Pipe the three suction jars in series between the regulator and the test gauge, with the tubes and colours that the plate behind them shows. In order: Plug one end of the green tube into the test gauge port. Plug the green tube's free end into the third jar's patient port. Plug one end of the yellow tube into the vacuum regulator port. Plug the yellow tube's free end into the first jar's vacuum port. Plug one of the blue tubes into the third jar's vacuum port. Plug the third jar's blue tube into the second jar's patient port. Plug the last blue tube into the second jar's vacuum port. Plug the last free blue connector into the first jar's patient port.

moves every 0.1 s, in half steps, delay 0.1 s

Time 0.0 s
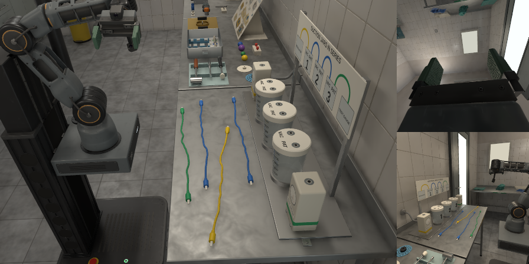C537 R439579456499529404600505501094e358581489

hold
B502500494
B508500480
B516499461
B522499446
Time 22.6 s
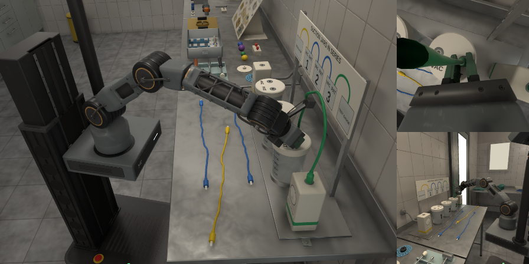C537 R565652434560575529544499410016e463602460

R500548498500536510500
R500534498502524508500
R500518498502510504500
R500506498502502502500
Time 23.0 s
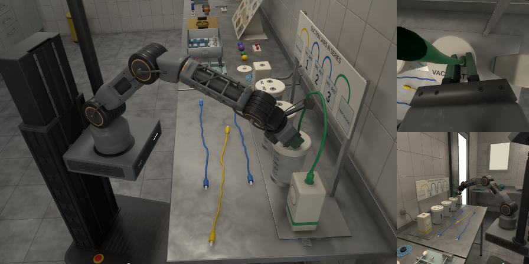C537 R565652434564575516526499403016e460598464

R500496498502502500500
R500494498
R500492498502500500512
hold
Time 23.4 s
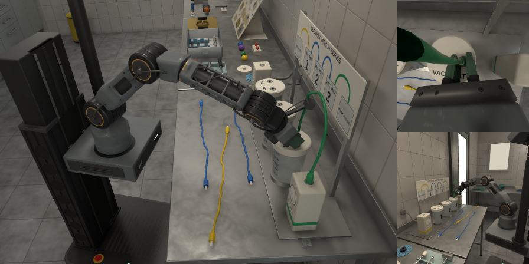C537 R565652434564575517525500403016e460597464

hold
hold
hold
hold
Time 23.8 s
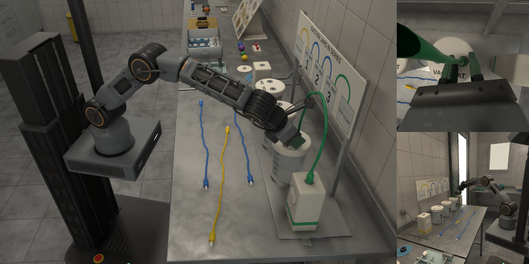C537 R565650434564575517525500403028e460597464

hold
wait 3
R500500502
hold
hold
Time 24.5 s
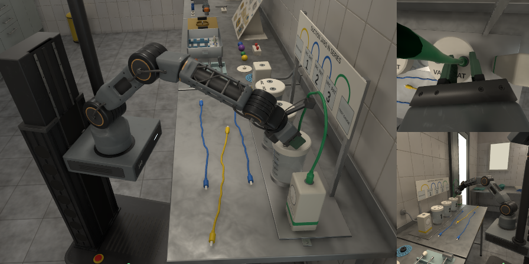C537 R565651434564575517525500403028e460597464

R500502500
hold
R498500500500500500514
R490496498500502500500
R478492493502504500500
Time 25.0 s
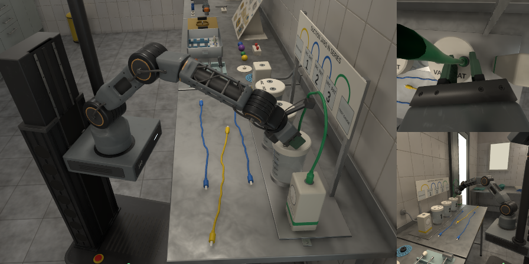C537 R565651434564575517525501403028e460597464

R464486493506508502500
R456484495510512506500
R456482505518518508500
R459482519524520509500
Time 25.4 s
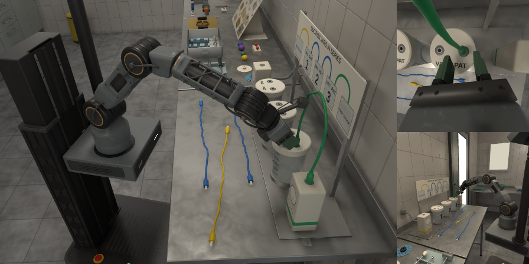C537 R558648433564575517520505402042e455592465

R471484537526520509500
R483486550528518509500
R490492558532518511500
R490498560532518513500
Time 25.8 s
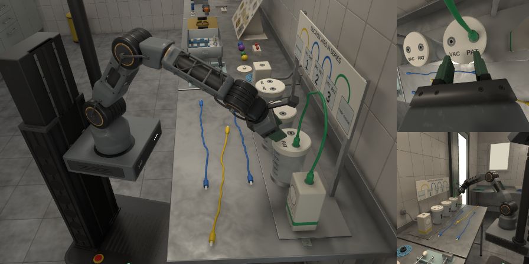C537 R551645442562575523502527404042e449586470

R488504560532516513500
R484508558530516515500
R483510552528516517500
R481514549527516519500
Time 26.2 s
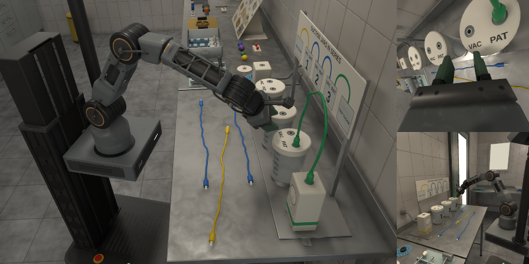C537 R549646454558575532486548413042e447584473

R479518547527516519500
R479520545527518519500
R477520545527518521500
R477520543525516521500
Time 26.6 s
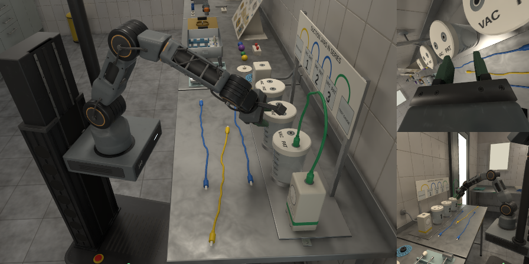C537 R545649463553575540471560425042e446583475

R475520541523516523500
R475522541523516523500
R475524541525516523500
R475524539523516525500
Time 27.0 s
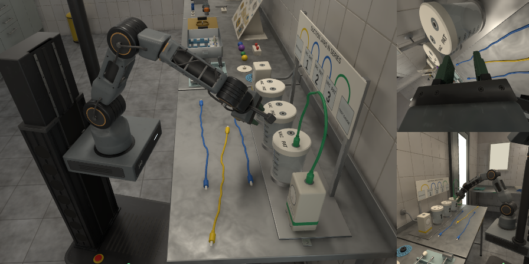C537 R540653473546575547452566442042e445582477

R475522539521516525500
R473524539521518527500
R473524537521518527500
R475524535521516527500
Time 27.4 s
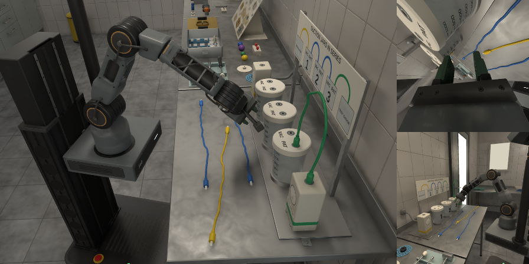C537 R535659481539574555434564461042e445582478

R475524537519516527500
R475524537519516529500
R475524537519516529500
R475524535517514528500
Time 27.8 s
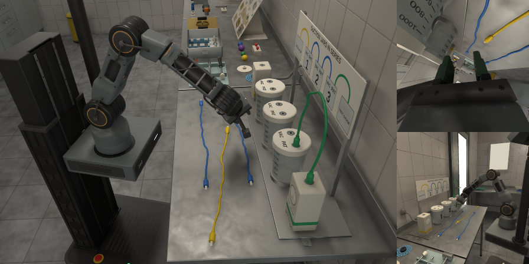C537 R529664489532572562418554479042e446582479

R473526535517514528500
R475526535517516530500
R477526533515516530500
R477528531513514530500
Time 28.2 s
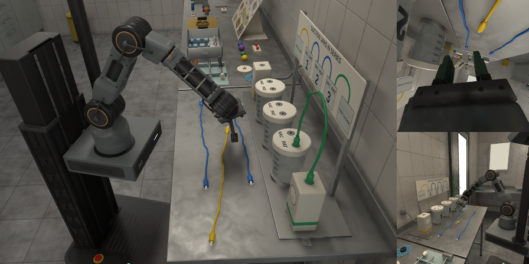C537 R524669497524569568407536496042e448583480

R479530527513514530500
R483532524513516530500
R488530518511516528500
R492528512509512522500
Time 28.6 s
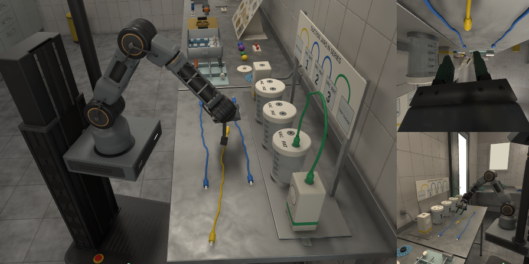C537 R520676504516566573401512511042e452586481

R496520506508508516500
R498514502504506510500
R498506500502504504500
hold
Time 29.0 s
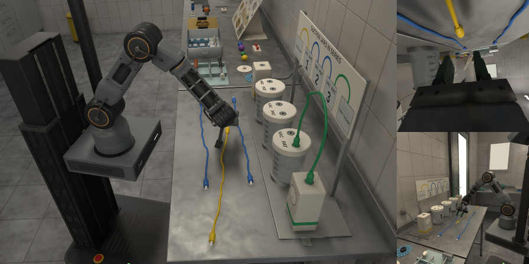C537 R519680505514564575401501517042e455588480

hold
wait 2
R500500498
R500498498
hold
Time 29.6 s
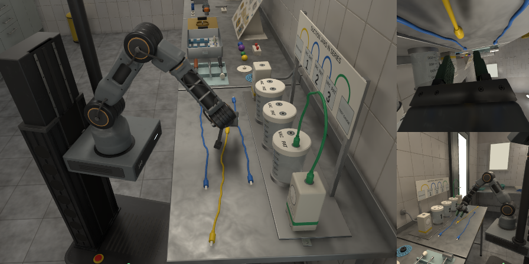C537 R519680505514564575402500518042e455588480

hold
hold
R502512504500498500489
R504526508
R504540512500496502500
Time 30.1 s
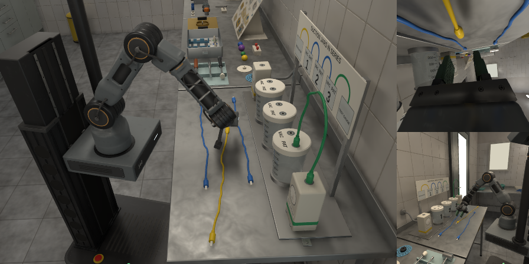C537 R519681505514564576402500517042e455588480

R502544512
R502540510500498500500
R502534508
R500524506
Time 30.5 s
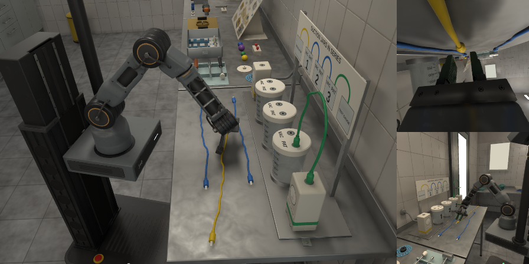C537 R519690508511564576401500515031e461593480

R500516502
R500508500
hold
R500500500
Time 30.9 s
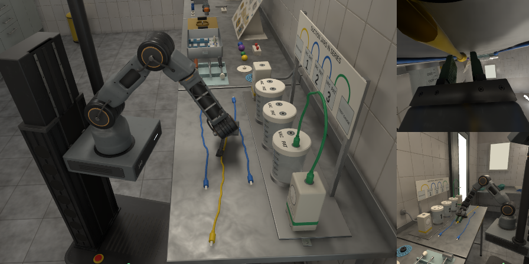C537 R519693508511564576401500515031e463595480

hold
R500500500500500500469
hold
hold
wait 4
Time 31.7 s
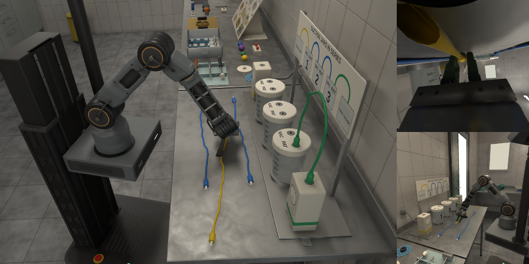C537 R520693508511564576401500515016e463595480

hold
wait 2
R500488502496498498500
R498474504494498496500
R496458514488498494500
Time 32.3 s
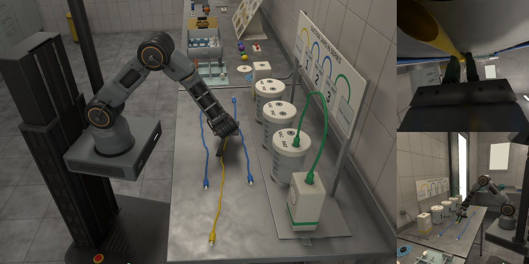C537 R520692509512565575401501514015e461593481

R495448526482496490500
R493442546474492485500
R488442562471490481500
R486448574471490481500
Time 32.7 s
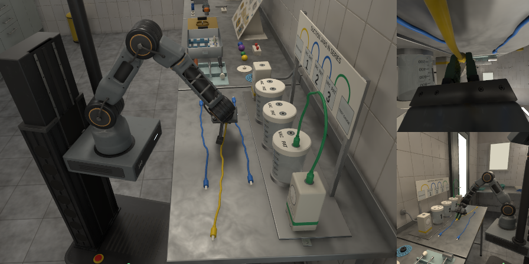C537 R519682514514573567401509511015e453586486

R486454580471488481500
R486458584471486481500
R484458586471486479500
R484460586471486479500
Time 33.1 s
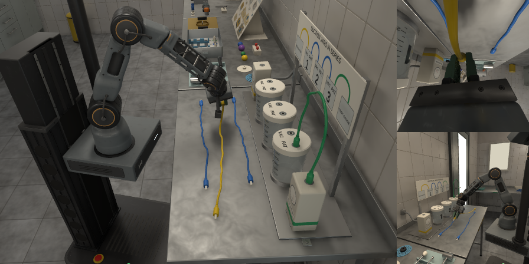C537 R516672531520584550403524498015e440579495

R484460586471484481500
R486460584473482481500
R486460584473482481500
R486462584472482483500
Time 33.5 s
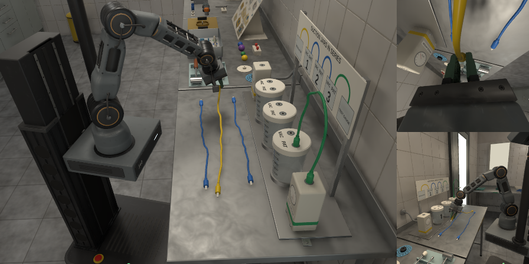C537 R513664549527590533409535480015e433577501

R488462584472480483500
R490462584472480483500
R494460582472478483500
R500460582472478483500
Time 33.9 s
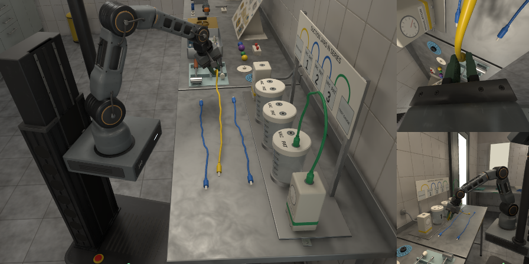C537 R510656567535592519418540459015e432578509

R508460578472478483500
R522460569472476485500
R538462557474476485500
R557468536474476485500
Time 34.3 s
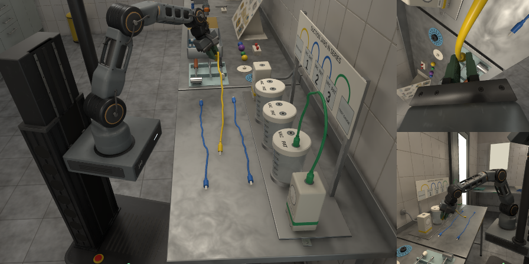C537 R512647584543590506431537438015e436583520

R570474512474474487500
R580482486474474487500
R585490470474474487500
R585498460472474487500
